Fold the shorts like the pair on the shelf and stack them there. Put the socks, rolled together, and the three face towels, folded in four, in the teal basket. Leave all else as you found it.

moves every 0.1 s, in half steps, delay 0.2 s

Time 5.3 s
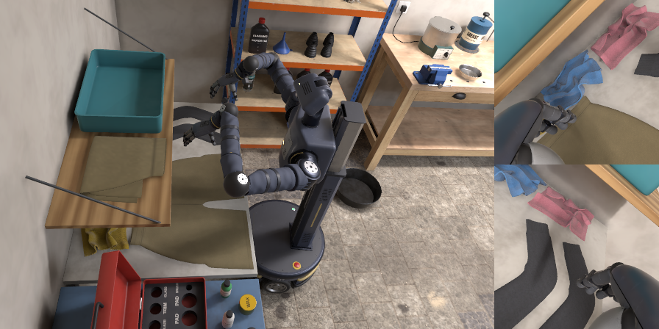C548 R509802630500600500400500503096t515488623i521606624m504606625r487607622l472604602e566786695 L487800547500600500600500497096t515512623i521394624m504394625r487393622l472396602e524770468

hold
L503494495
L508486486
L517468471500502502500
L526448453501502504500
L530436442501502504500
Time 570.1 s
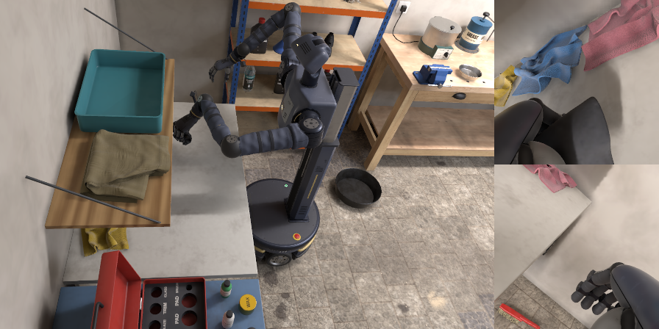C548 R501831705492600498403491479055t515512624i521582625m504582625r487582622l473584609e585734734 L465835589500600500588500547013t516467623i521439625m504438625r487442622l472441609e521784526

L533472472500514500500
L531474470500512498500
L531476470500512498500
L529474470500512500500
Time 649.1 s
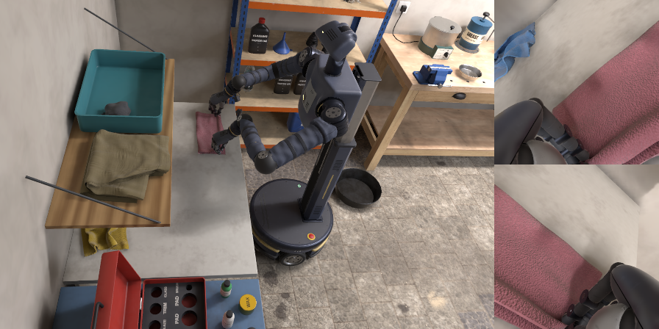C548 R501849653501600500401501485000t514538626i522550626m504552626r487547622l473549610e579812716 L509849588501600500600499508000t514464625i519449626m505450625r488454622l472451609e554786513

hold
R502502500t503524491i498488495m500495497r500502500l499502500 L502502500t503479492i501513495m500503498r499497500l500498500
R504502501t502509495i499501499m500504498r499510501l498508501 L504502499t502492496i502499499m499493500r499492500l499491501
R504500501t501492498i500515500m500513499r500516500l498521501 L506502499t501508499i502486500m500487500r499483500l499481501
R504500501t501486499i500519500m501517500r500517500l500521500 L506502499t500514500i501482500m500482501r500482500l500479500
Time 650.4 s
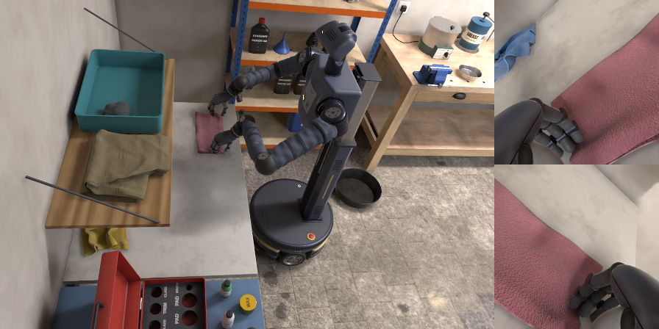C548 R504849654500600500401500485033t515523625i521572625m504570625r487570622l473573609e582812717 L512849588500600500600500508034t515477624i521428625m504429625r488429622l472428609e555787512

L502500502t501488498i500500499m500504499
Lt500492499m500502500
Lt500497500i500501500r500501500l501501500
Lt500501500m500501500r500502500l501502500
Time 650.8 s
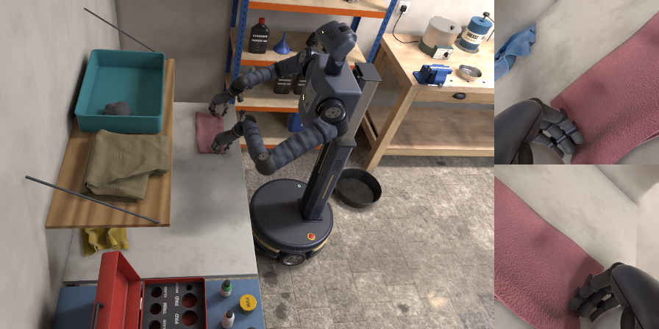C548 R504849654500600500401500485032t515523624i521571625m504570625r487570622l473573609e582812717 L512849588501600500600499509021t516466623i521428624m504433625r488432622l472430609e555787512

Lt500503501i500499501
R500496500i500499500 L500496500t500504501l500502500
R500494500 L500494500
R500486500 L500486498r500501500
R500480500 L500480498t499508501i500503500m500496501r500495500l500495500e495484497
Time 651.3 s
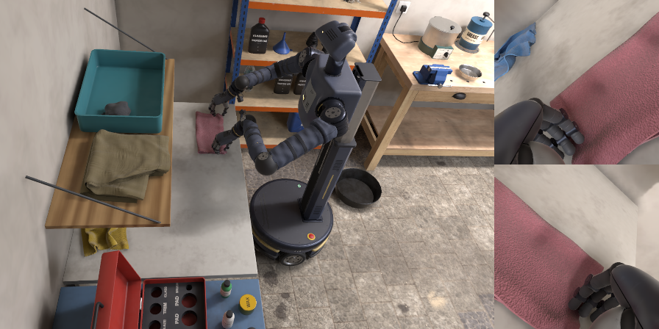C548 R504849654500600500401500485032t515523624i521570625m504570625r487570622l473573609e582812717 L512849588501600500600499509024t516469624i521427625m504433625r488434622l473432609e555787512

R500474500 L502474500
R502478500 L502478500500500502500
Lt500502500m500499500
R500498500
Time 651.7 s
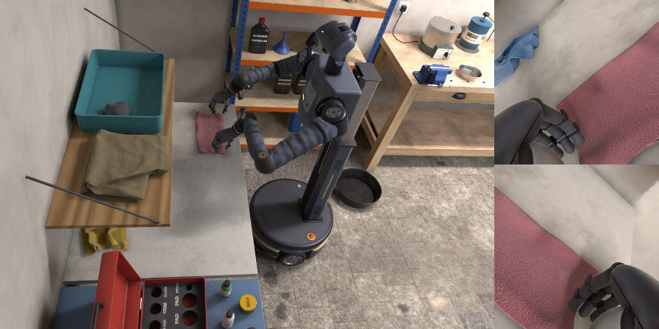C548 R505844654500600501401500485032t515523624i521570625m504570625r487570622l473573609e581811718 L512844588500600500600500509031t515476625i521430625m504430626r488429622l473428609e554784511

hold
R500498500t500494500i500506500m500506500r500506499l500506500 L500498498
R500494498500498500500t500488500i500512500m500512500r500512500l500510500 L499494496500500502500
R499490494500494500500r500511500 L498486490499500504500
R498484490500488500500i500507500l500505500 L498476480499500506500
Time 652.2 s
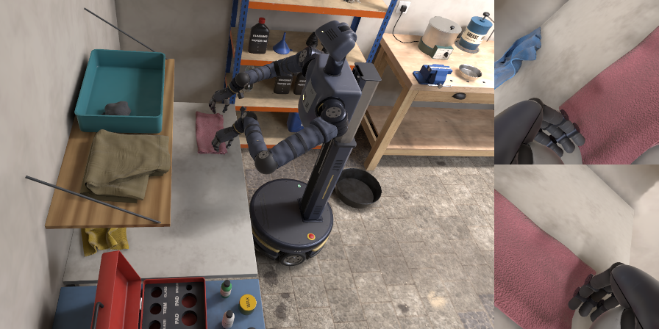C548 R505843654500600500401500484042t515519624i521575626m504576625r487576622l472578609e580810718 L512843588499600500600501509032t515476624i521430625m504430625r488429622l473427609e555784511

R498480488500482500500l500503500 L495470474499502506500
R495484485500480500500 L495474472499502506500
R495490483500478500500 L497478472499502506500
R494494481500474500500 L497482474499502506500
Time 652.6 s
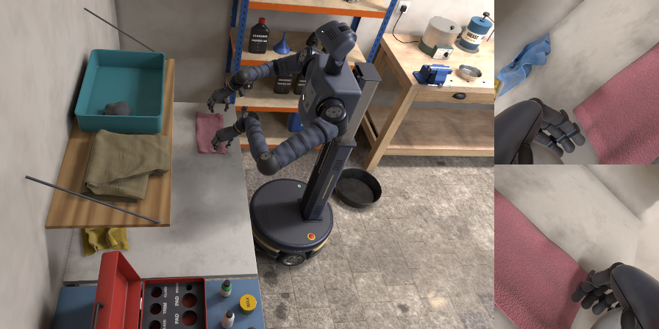C548 R504840651500600501404500473056t515512624i521582626m504582625r487582622l472584609e578808718 L511838583495600500600505508032t515476624i521430625m504430625r488429622l473427609e557781506

R492494477498472500500 L497484474
R491496475498470500500 L498486476501502504500
R491498475500468500500 L497488474501502504500
R491498473500468500500 L497488474499502504500e514486477
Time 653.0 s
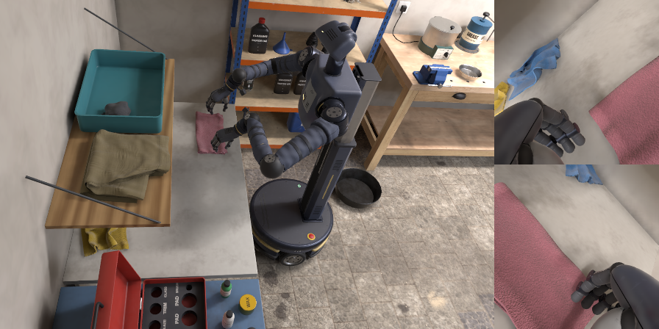C548 R502839647500600500411500454056t515511624i521582626m504582625r487582622l472585609e575807718 L511834577491600500599509506032t515476624i521430625m504430625r488429622l473427609e560779501

R491496473500466500500 L498488476499502504500e513484479
R491498473500466500500 L498490476e515488479
R491498475500466500500 L498492478500504502500e516490479
R491498475498468500500 L498494478501504504500e516488479
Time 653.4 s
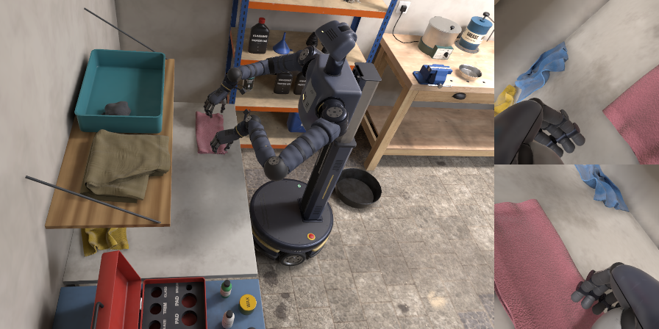C548 R500839640500600501427501431056t515511624i521582626m504582625r487582622l472585609e570805716 L510832571488599499599512505032t515476624i521430625m504430625r488429622l473427609e563776496

R491498475498468500500 L498494480e515490481
R493500475500468500500 L498494480501502504500e517496483
R494502477500466500500 L498494480
R493502475500464500500 L498494480499504504500
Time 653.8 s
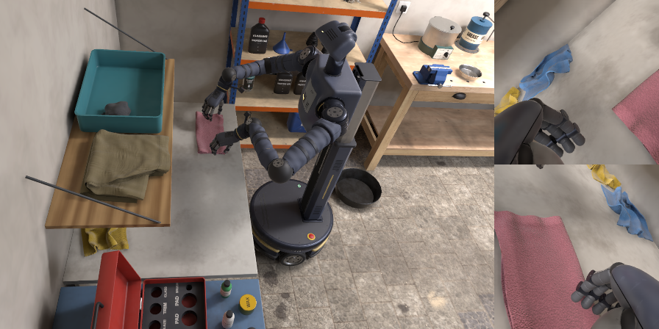C548 R499838635500600500444500417056t515511624i521582626m504582625r487582622l472585609e565805712 L509831568486599500599514503032t515476624i521430625m504430625r488429622l473427609e566774492

R493502475500464500500 L498494480499504504500
R491502475500464500500 L498496480501504504500
R492504477500464500500 L498496480501502504500
R494506477500464500500 L499496482501502504500
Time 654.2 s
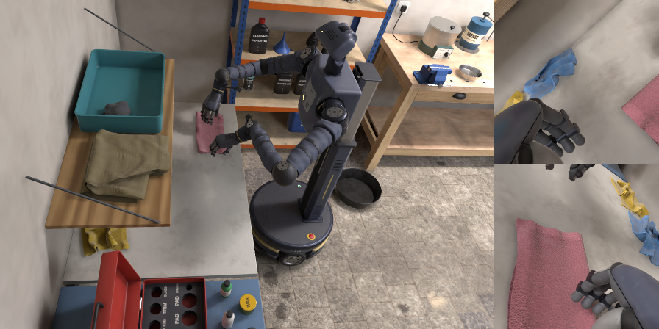C548 R497839630500600500468500405056t515511624i521582626m504582625r487582622l472585609e559804707 L509830563483599500599517500032t515476624i521430625m504430625r488429622l473427609e571773488

R494508479500466500500 L497496482499502504500
R494508481500470500500 L497496484
R494508481500474500500 L499496486500502502500
R495510485500478500500 L500496490
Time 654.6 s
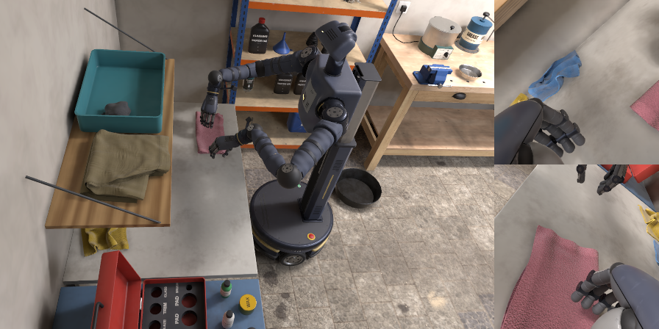C548 R496840625500600500492500400056t515511624i521582626m504582625r487582622l472585609e553803700 L508829559480598500598520499032t515476624i521430625m504430625r488429622l473427609e574773485

R498512486500482500500 L501498492500502502500
R498514488500486500500 L501498492
R499518492500490500500 L501500494
R501524492500492500500 L499498496
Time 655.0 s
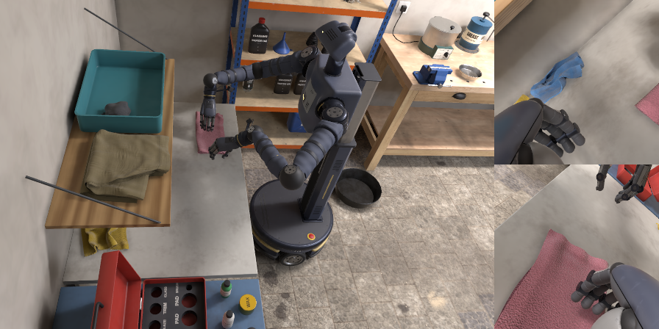C548 R495843622500600500507500400056t515511624i521582626m504582625r487582622l472585609e550803695 L508828557479598500598521498032t515476624i521430625m504430625r488429622l473427609e576772483

R501526494500494500500 L499498496
R500522498500496500500
R500512498 L502500498
hold
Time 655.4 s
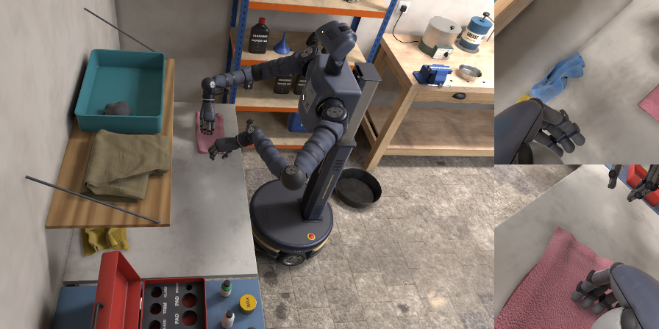C548 R495848621500600500511500401056t515511624i521582626m504582625r487582622l472585609e550805693 L508828556479598501598521498032t515476624i521430625m504430625r488429622l473427609e577772483

R500502500
hold
hold
hold
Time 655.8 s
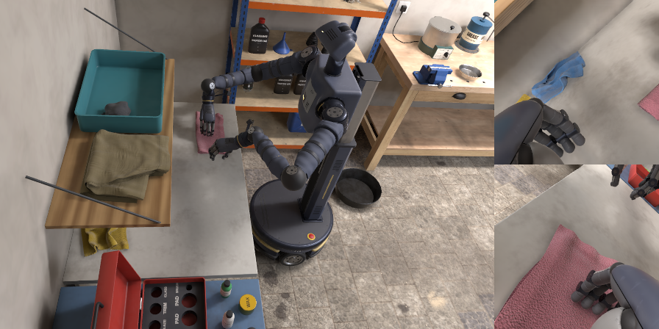C548 R495849621500600500512500401056t515511624i521582626m504582625r487582622l472585609e550805693 L508828556479598501598521498032t515476624i521430625m504430625r488429622l473427609e577772483

R500502500
R500504500
hold
R500502500
R502504500
hold
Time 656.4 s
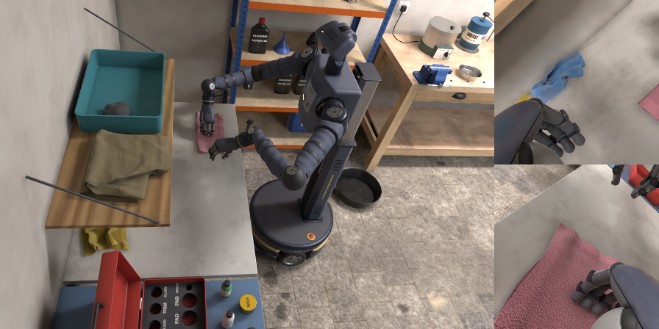C548 R495849621500600500511500401056t515511624i521582626m504582625r487582622l472585609e550805692 L508828556479598501598521498032t515476624i521430625m504430625r488429622l473427609e577772483

R500502500
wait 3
R500502500
R500504500
Rm500500501
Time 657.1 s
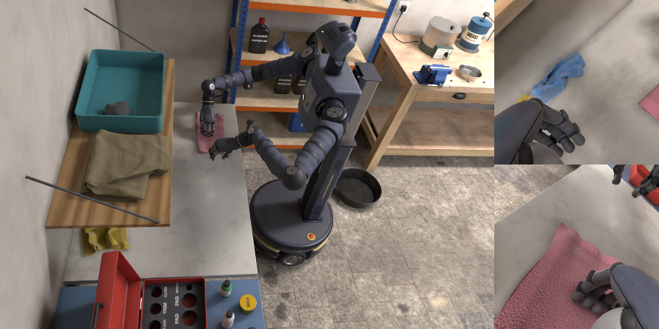C548 R495850621500600500512500401056t515511624i521582626m504582625r487582622l472585609e550805692 L508828556479598501598521498032t515476624i521430625m504430625r488429622l473427609e577772483

R500504500
R500506500
hold
Rm501501500
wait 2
Rt500505500i500495500m500495500r500495500l500495500
hold
R500506502t500505500r500495500l500495500
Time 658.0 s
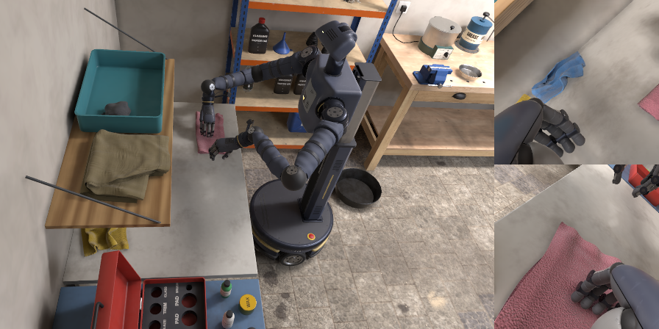C548 R495850621500600500511500401056t515511624i521582625m505582625r487582622l472584609e550806692 L508828556479598501598521498032t515476624i521430625m504430625r488429622l473427609e577772483

R500508502t500505500i500495500m500495500r500494500l500495500
Ri500495500m500495500l500495500
Rt500504500i500495500m500495500r500494500l500495500
Rt500505500i500494500m500495500r500494500l500495500
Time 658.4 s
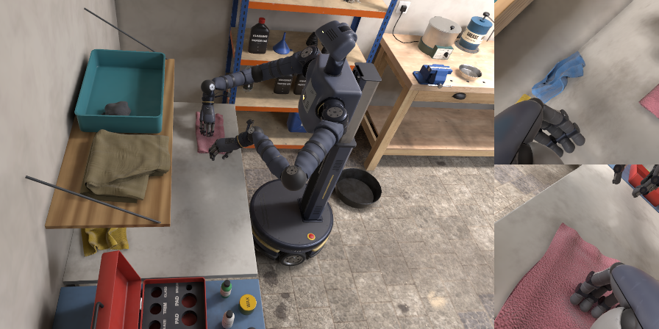C548 R495850621500600500512500401047t515515624i521577626m504576625r487575622l472577609e550806692 L508828556479598501598521498032t515476624i521430625m504430625r488429622l473427609e577772483

Ri500494500m500495500r500494500l500495500
Rt500505500i500494500m500495500r500494500l500495500
Rt500505500i500494500m500495500r500494500l500495500
Rt500506500i500494500m500495500r500494500l500495500
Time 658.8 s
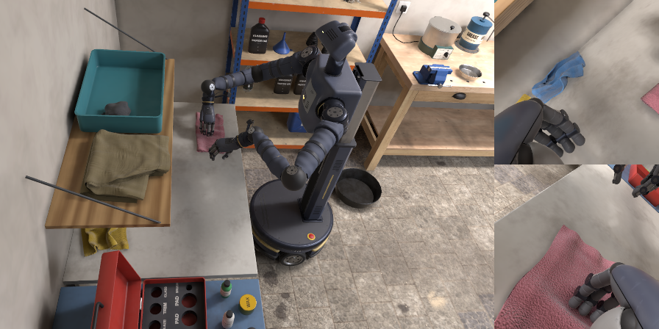C548 R495850621500600500512500401039t515518625i521571626m504571625r487568622l472571609e550806692 L508828556479598501598521498032t515476624i521430625m504430625r488429622l473427609e577772483

Rt500506500i500493500m500495500r500494499l500495500
Rt500507499i500493499m500495500r500494499l500495500
Rt500507499i500493499m500495500r500494500l500495500
Rt500507499i500493499m500495500r500495500l500495500
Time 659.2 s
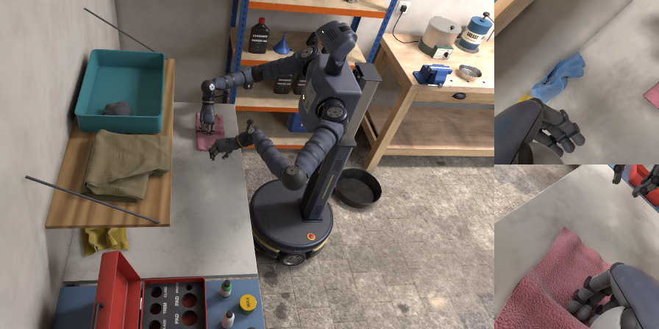C548 R495850621500600500511500401029t515522625i521565626m504565625r487561622l472565609e550806692 L508828556479598501598521498032t515476624i521430625m504430625r488429622l473427609e577772483

Rt500505500i500495500m500495500r500495500l501495500
Rt500505500i500495500m500495500r500494500l501495500
Rt500506500i500495500m500495500r500495500l500495500
Rt500507500i500494500m500495500r500495500l500495500
